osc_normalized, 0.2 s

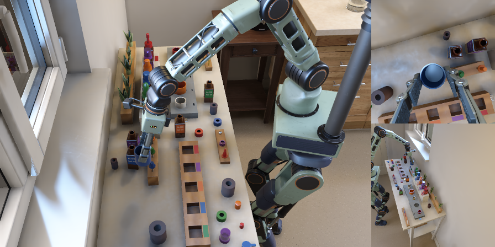R 509 330 171, 25 8 -96, 29 -96 0, 52. Base. Camera 200 1086 1067, 16 -70 -69, -97 -22 0

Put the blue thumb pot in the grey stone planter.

[-0.020, -0.287, 0.051, 0.000, 0.000, 0.000, 0.30, 0.000, 0.000, 0.000]
